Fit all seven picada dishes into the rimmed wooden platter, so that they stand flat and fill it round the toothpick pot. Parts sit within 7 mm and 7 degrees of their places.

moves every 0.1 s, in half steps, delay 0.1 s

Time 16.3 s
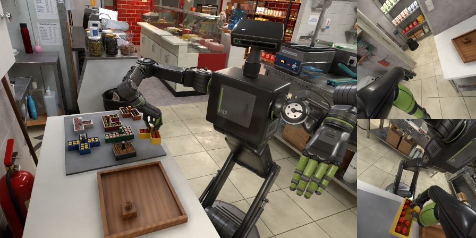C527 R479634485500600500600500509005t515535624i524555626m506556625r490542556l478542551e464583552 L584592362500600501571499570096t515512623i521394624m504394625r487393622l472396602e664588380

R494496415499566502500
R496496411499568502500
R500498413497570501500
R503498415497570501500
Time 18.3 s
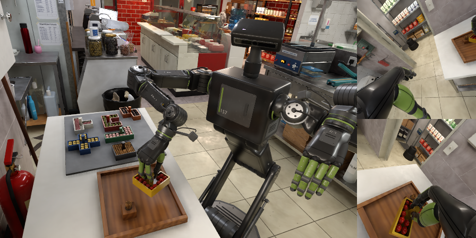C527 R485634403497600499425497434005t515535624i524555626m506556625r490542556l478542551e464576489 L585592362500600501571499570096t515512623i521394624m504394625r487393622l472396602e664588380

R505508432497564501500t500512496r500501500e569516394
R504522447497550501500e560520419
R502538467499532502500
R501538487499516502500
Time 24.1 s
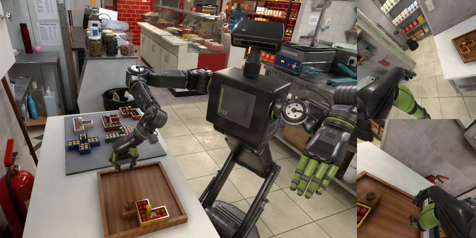C527 R457639425497600498402496481029t515524624i524569625m507569625r490540566l478539560e460580499 L585592362500600501571499570096t515512623i521394624m504394625r487393622l472396602e664588380

R422498608501504498500e490500618
R422498608501504498500e499498618
R422498608e508502614
R423498606500504500500e516506604
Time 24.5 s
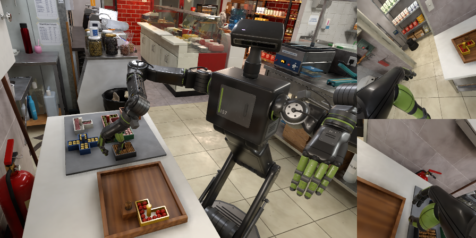C527 R441639448498600499401498483029t515524624i524569625m507569625r490540566l478539560e458580525 L584592362500600501571499570096t515512623i521394624m504394625r487393622l472396602e663588380

R423498606500504500500e523506599
R422498605500504500500
R423498606
R423496606500504500500
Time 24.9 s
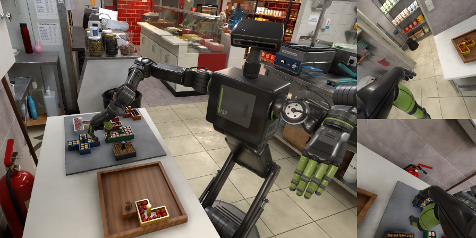C527 R424639470498600499401498486029t515524624i524569625m507569625r490540566l478539560e462582547 L584592362500600501571499570096t515512623i521394624m504394625r487393622l472396602e664588380

R423498606501504498500
R424500605
R423500606500504500500
R423500606
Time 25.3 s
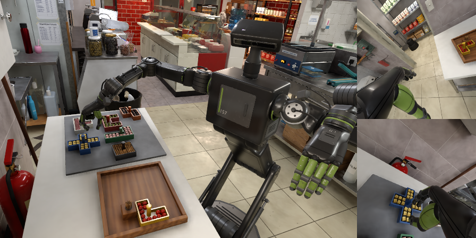C527 R407639493499600500401499488029t515524624i524569625m507569625r490540566l478539560e469584561 L584592362500600501571499570096t515512623i521394624m504394625r487393622l472396602e664588380

R422500605500504500500
R423502604
R426502601500504500500
R434502591
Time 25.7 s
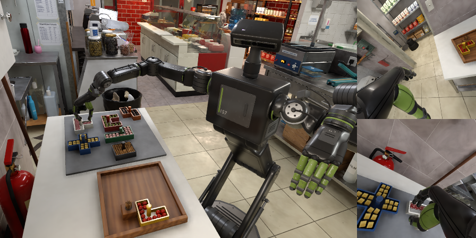C527 R391640516500600500400500490029t515524624i524569625m507569625r490540566l478539560e473585567 L584592362500600501571499570096t515512623i521394624m504394625r487393622l472396602e664588380

R444502577502502501500
R461500554e493496492
R478498531501502503500e497494494 Le501498498
R491496513e499496497
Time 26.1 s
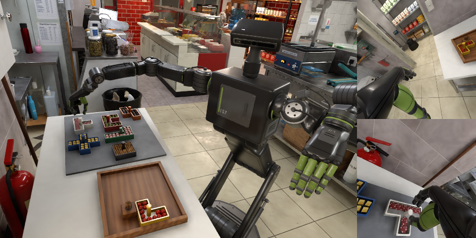C527 R380641530500600500400500492029t515524624i524569625m507569625r490540566l478539560e472585566 L584592362500600501571499570096t515512623i521394624m504394625r487393622l472396602e663589380

Re500500500
hold
R503498499
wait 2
R503498499
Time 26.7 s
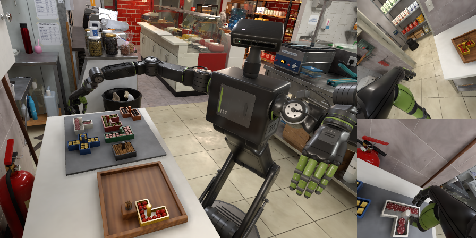C527 R379641531499600500400499492029t515524624i524569625m507569625r490540566l478539560e472585566 L584592362500600501571499570096t515512623i521394624m504394625r487393622l472396602e664588380

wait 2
R503500499
R502514496
R503532495
R504542497
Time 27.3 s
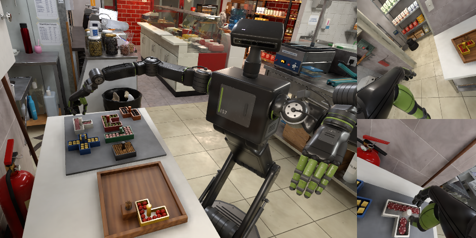C527 R379643531499600500400499492029t515524624i524569625m507569625r490540566l478539560e472585566 L584592362500600501571499570096t515512623i521394624m504394625r487393622l472396602e664588380

R503540499
R500532500
R501522498
R503510499
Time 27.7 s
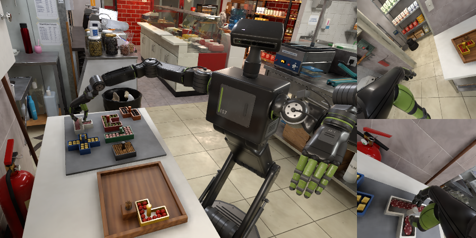C527 R379651530499600500400499492029t515524624i524569625m507569625r490540566l478539560e471586564 L584592362500600501571499570096t515512623i521394624m504394625r487393622l472396602e664588380

hold
hold
Rt500505500i500495500m500495500
hold
Rt500505500i500494500m500495500
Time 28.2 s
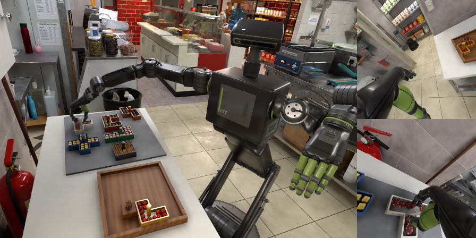C527 R380652530499600500400499492027t515525624i524568626m507568625r490540566l478539560e471587564 L584592362500600501571499570096t515512623i521394624m504394625r487393622l472396602e664588380

Rt500505500i500494500m500495500
Rt500504500i500494500m500495500
Rt500504500i499494500m500495500
Rt500505500i499494500m500495500
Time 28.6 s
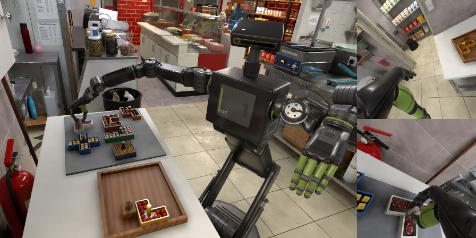C527 R380652530499600500400499492013t515532624i524560626m507561625r490540566l478539560e471587564 L584592362500600501571499570096t515512623i521394624m504394625r487393622l472396602e664588380

Rt500503500i500494500m500495500
Rt500499500i500499500m500495500
Rt500505499i499497499m500498499
Rt501510497i499495498m499497498r500500498l501500498
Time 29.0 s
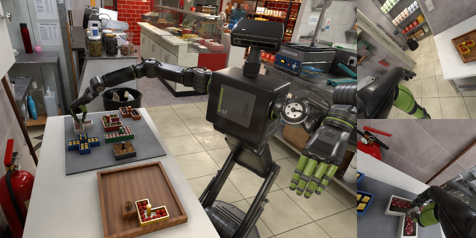C527 R380652530499600500400499492008t515532625i524555626m507556626r490540566l478539560e471587564 L584592362500600501571499570096t515512623i521394624m504394625r487393622l472396602e664588380

Rt501512497i499495498r500500497
Rl501501497
R500490500m500497498r500500497l501500497
R500478500t501510497i499495498r500500497l501500497
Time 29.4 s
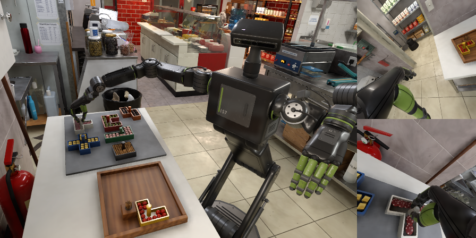C527 R380652530499600500400499492006t515535625i524555626m506557625r490540564l479539557e471587564 L584592362500600501571499570096t515512623i521394624m504394625r487393622l472396602e664588380

R501458498i498494498m500495498r500500497l500500498
R501442498t501511496i498493497m500494497r500500497l500500498
R501430498t501512496r500500497l500500498
R503430499l500501498
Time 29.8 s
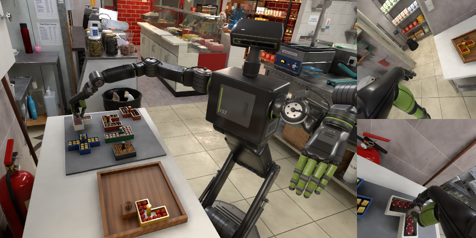C527 R379644530499600500400499492005t515535624i524555626m506557625r491540560l479539554e472586565 L584592362500600501571499570096t515512623i521394624m504394625r487393622l472396602e664588380

R503444499r500501498l500501498
R503462499
R503480499
Rr499501499l500501499
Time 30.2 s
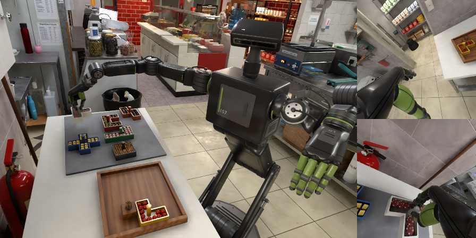C527 R380634530499600500400499492005t515535624i524555625m506557625r491541558l479540552e472584566 L584592362500600501571499570096t515512623i521394624m504394625r487393622l472396602e664588380

hold
hold
R510494490500494500500r500501499
R521494478500484500500
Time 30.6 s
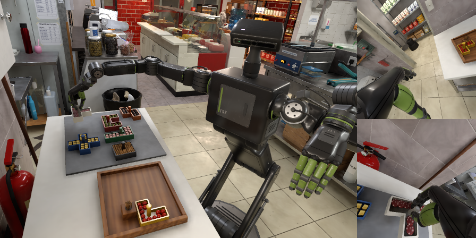C527 R380634530499600500400499492005t515535624i524555625m506557625r490541557l478541551e472584566 L584592362500600501571499570096t515512623i521394624m504394625r487393622l472396602e664588380

R542492457500470500500
R561492440499458497500
R575492425499448497500
R583494415498442499500
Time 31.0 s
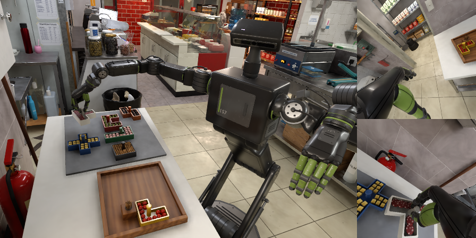C527 R389633520500600500405500468005t515535624i524555625m506557625r490542556l478541551e475585569 L584592362500600501571499570096t515512623i521394624m504394625r487393622l472396602e664588380

R588494411498438499500
R588496411498436499500
R586496410498438499500
R586496410499438497500
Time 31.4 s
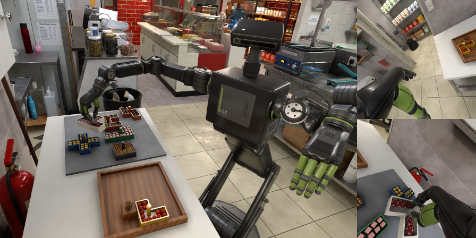C527 R407633501500600500429500429005t515535624i524555625m506557625r490542556l478541551e477585572 L584592362500600501571499570096t515512623i521394624m504394625r487393622l472396602e664588380

R587496408499436497500
R587496408496436498500e477490471 Le501500498
R586496410496438498500e475490463
R586494410498438499500e469488456 Le503498499
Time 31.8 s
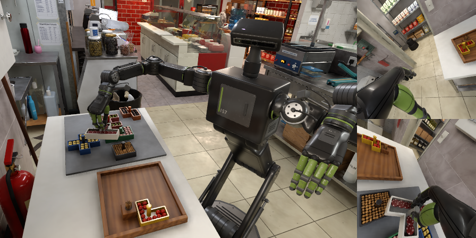C527 R425633482501600500468500405005t515535624i524555625m506557625r490542556l478541551e474584568 L584592362500600501571499570096t515512623i521394624m504394625r487393622l472396602e664588380

R588498411499438497500e466490445
R585494412496438498500e464490437 Le499504497
R587496413496438498500e465492431
R587496413498438499500
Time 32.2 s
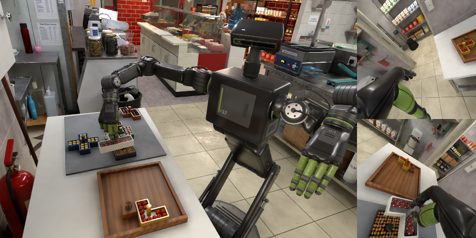C527 R443633463502600499514499401005t515535624i524555625m506557625r490542556l478541551e467582557 L584592362500600501571499570096t515512623i521394624m504394625r487393622l472396602e664588380

R587496413498438499500
R585496412496438498500
R585496412496440498500e477498392
R587496413498440499500e484498379
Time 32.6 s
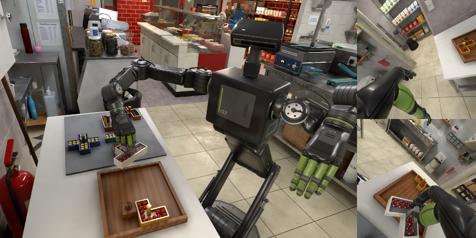C527 R461633443503600499557498418005t515535624i524555625m506557625r490542556l478541551e459582537 L584592362500600501571499570096t515512623i521394624m504394625r487393622l472396602e664588380

R587496413497438501500e494502378
R586496415496438500500t503512496r500501500l500501500e504506368
R584496414496440498500e518506364
R586498415496440498500e531508360
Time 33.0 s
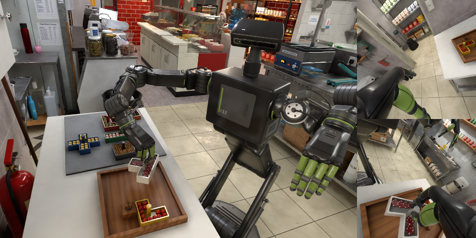C527 R480633424503600499588497452005t515535624i524555625m506557625r490543556l478542551e458582511 L584592362500600501571499570096t515512623i521394624m504394625r487393622l472396602e663588380

R584500418496440500500e545512360
R578508424496444500500e557514372
R556526444497460501500e551518403
R532540470497476501500e535524440
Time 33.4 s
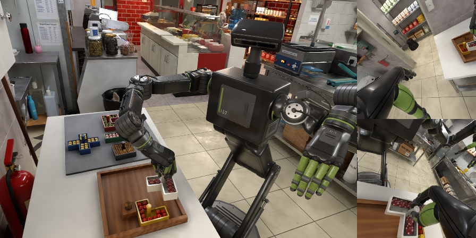C527 R497635406505600499600495492005t516535624i524555625m506557625r490543556l478542551e467584482 L585592362500600501571499570096t515512623i521394624m504394625r487393622l472396602e664588380

R512536491e517522473
R502524501e506516489
R498510504e501506498
hold
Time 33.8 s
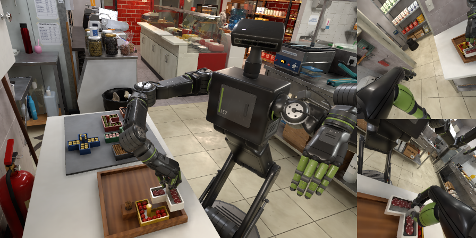C527 R499642404504600498600495499005t516535624i524555625m506557625r490543556l478542551e472589474 L584592362500600501571499570096t515512623i521394624m504394625r487393622l472396602e664588380

hold
hold
Rt501512496
hold
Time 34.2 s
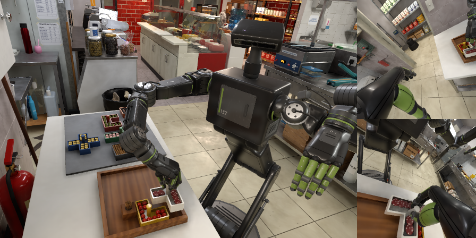C527 R499642404504600498600496499005t516535624i524555625m506557625r490543556l478542551e472589474 L585592362500600501571499570096t515512623i521394624m504394625r487393622l472396602e664588380

R499496506
R499496506
R497496505
hold
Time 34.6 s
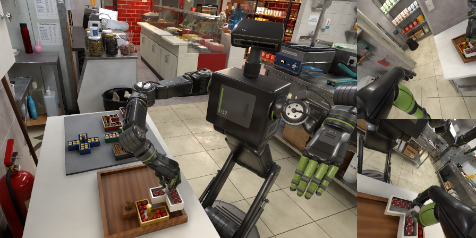C527 R499642404504600498600496499005t515536624i524555625m506557625r490543556l478542551e471589475 L585592362500600501571499570096t515512623i521394624m504394625r487393622l472396602e664588380

hold
hold
R501498503500498500500
R504500502500494500500
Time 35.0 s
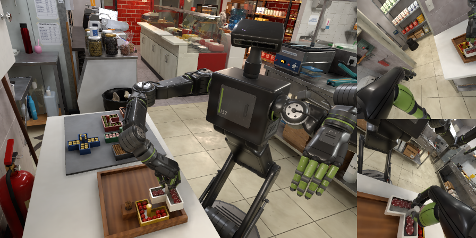C527 R499642404504600498600496499005t515536624i524555625m506557625r490543556l478542551e471589475 L585592362500600501571499570096t515512623i521394624m504394625r487393622l472396602e664588380

R504504502500492500500
R501506503
R499508502500498500500
R501508503
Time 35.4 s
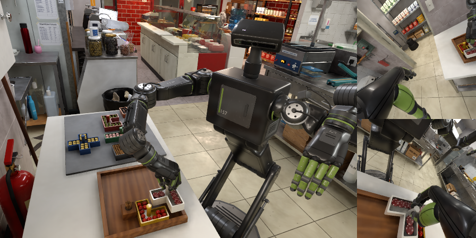C527 R499644404504600499600496503005t515536624i524555625m506557625r490543556l478542551e472590474 L585592362500600501571499570096t515512623i521394624m504394625r487393622l472396602e664588380

R501508503
R496506503
R496504500500502500500
R496504500
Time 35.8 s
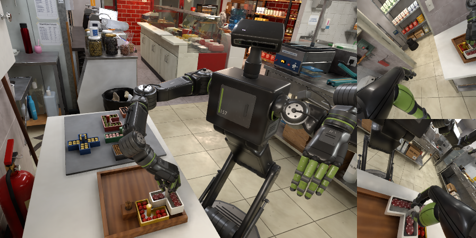C527 R499646404505600499600496503005t515536624i524555625m506557625r490543556l478542551e473591473 L585592362500600501571499570096t515512623i521394624m504394625r487393622l472396602e664588380

R496504500500502500500
R497506501
R499506502
R502506501
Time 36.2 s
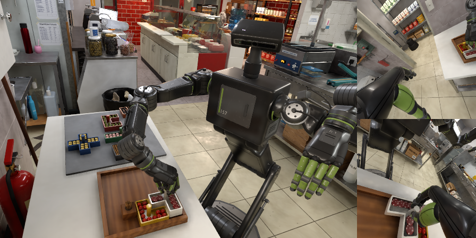C527 R498648403505600499600495502005t515536624i524555625m506557625r490543556l478542551e473592473 L585592362500600501571499570096t515512623i521394624m504394625r487393622l472396602e664588380

R504506500
R504506500
R504506500
R502506501
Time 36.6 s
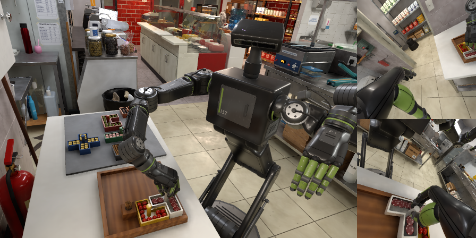C527 R498650403504600499600496502005t515536624i524555625m506557625r490543556l478542551e474593472 L585592362500600501571499570096t515512623i521394624m504394625r487393622l472396602e664588380

R501504503
R501504503
R501502503
R501500503
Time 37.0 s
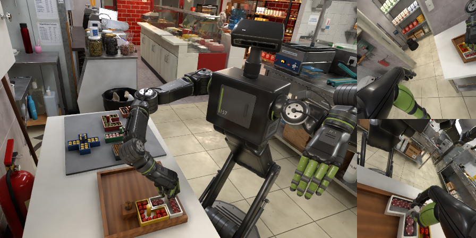C527 R498652402504600499600496502005t515535624i524555625m506556625r490543556l478542551e474595472 L585592362500600501571499570096t515512623i521394624m504394625r487393622l472396602e664588380

R501496503
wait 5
R501498503t500507498i499496499m500497499
Rt500501500i500499500m500499500
Rt500498500i500502500m500502500
Rt500496500i500504500m500504500
Rt500492500i500511500m500510500r500499502l500499501
Rt500489500i500513500m500511500l500498503
Rt500494500i500509500r500498506l501498506
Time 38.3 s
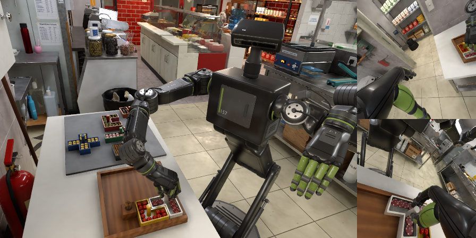C527 R499652402505600499600495502015t515530625i524560626m506561625r490543557l478542551e474595472 L585592362500600501571499570096t515512623i521394624m504394625r487393622l472396602e664588380

Rm500503500r500499504l500499503
Rl500500502
Rr500500502l500500502
R501486503
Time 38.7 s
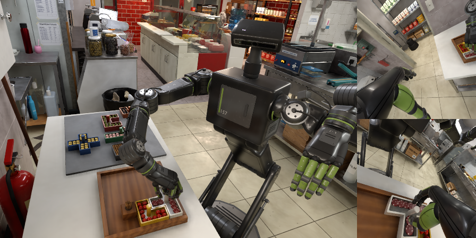C527 R499652402505600499600495502030t515524625i524569626m506569625r490541562l478540556e474595472 L585592362500600501571499570096t515512623i521394624m504394625r487393622l472396602e664588380

R501464503r500500502
R493446521500506500500r500500502l500500501
R479438559500516500500r500500502
R464450594502526501500l501500501e435470610
